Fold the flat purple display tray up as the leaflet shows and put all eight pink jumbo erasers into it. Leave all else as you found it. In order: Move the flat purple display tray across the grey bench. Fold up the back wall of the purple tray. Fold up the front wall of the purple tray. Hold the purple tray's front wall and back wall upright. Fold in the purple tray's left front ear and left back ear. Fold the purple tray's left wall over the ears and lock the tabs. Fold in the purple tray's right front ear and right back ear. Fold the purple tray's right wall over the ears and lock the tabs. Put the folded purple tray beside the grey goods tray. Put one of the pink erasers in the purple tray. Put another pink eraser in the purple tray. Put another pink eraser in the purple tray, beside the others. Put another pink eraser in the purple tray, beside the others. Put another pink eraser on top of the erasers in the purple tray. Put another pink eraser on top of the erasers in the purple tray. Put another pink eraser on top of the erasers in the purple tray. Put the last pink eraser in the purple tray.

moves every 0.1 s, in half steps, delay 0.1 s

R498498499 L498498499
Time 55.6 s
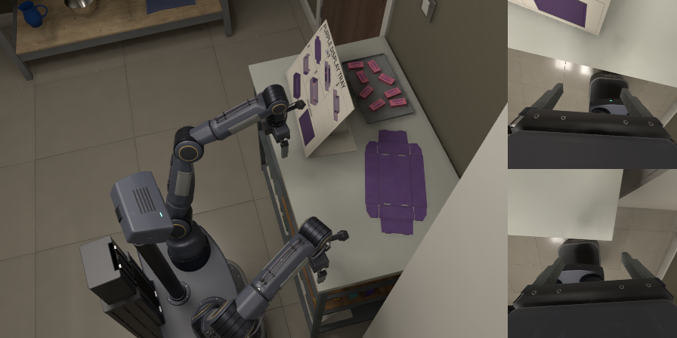C559 R523858378500600500536500407110e467813325 L500844481500600500536500407110e430816464

R498496499 L498496499
R498488499e502488501 L498488499e502488501
R498474499e500474500 L498474499e500474500
R498462499e500462500 L498462499e500462500
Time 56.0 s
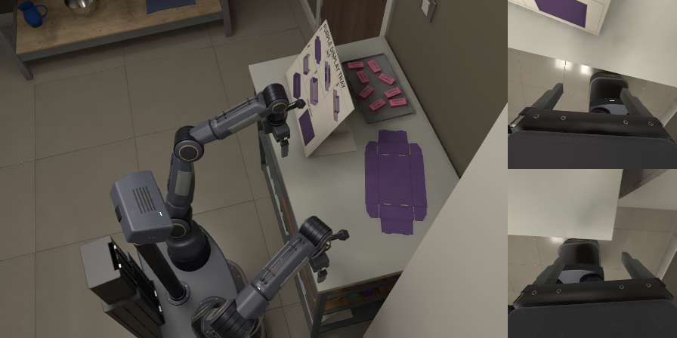C559 R523855378500600500536500407110e468810325 L500841481500600500536500407110e430813464

R498454499e502458501 L498454499e503458499
R498446499e503456503 L498446499e507458499
R498446499e501456503 L498446499e507458499
R497454501e502458501 L498452499e502458501
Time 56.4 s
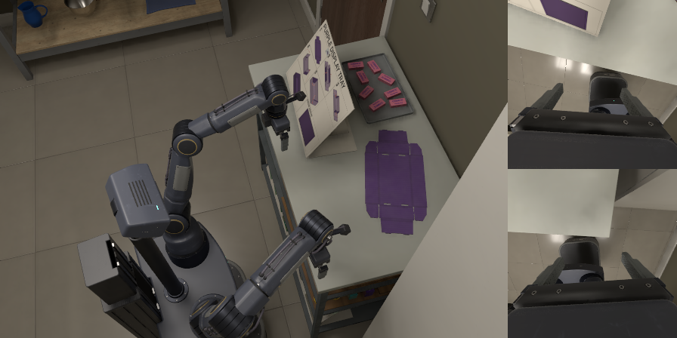C559 R523844378500600500536500407110e468801325 L500831481500600500536500407110e431804464

R498458499e502458501 L498458499e500458500
R498456499e502456501 L498456499e500456500
R498456499e500456500 L498456499e500456500
R498456499e500456500 L496454498e500456500
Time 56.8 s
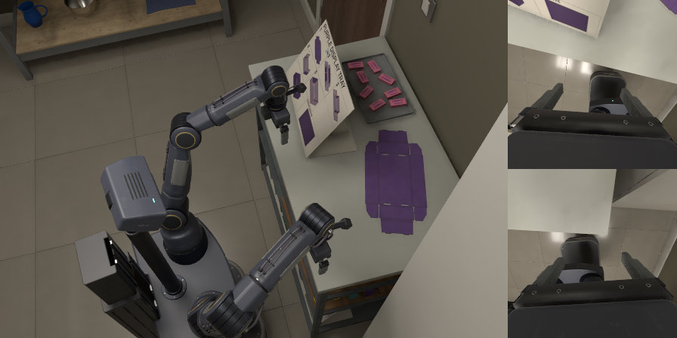C559 R523836378500600500536500407110e468794325 L500823481500600500536500407110e431798464

R498456499e500458500 L496456498e500458500
R498456499e502458501 L498456499e502458501
R498454499e502456501 L498456499e502458501
R498456499e501456503 L498456499e502458501
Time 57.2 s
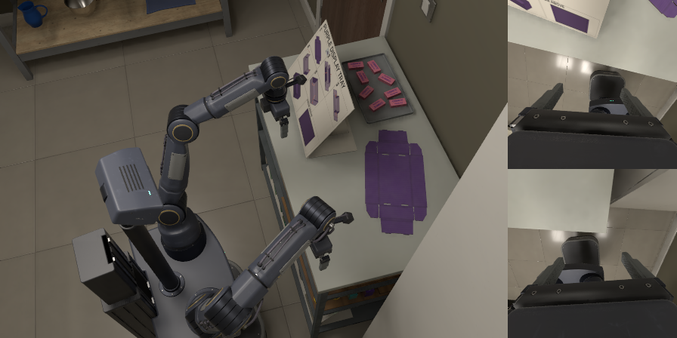C559 R523826378500600500536500407110e468782325 L500812481500600500536500407110e431786464

R498458499e500458500 L498458499e500458500
R498458499e502458501 L498456499e502458501
R498458499e500458500 L498458499e500458500
R498464499e500456500 L498464499e497456501
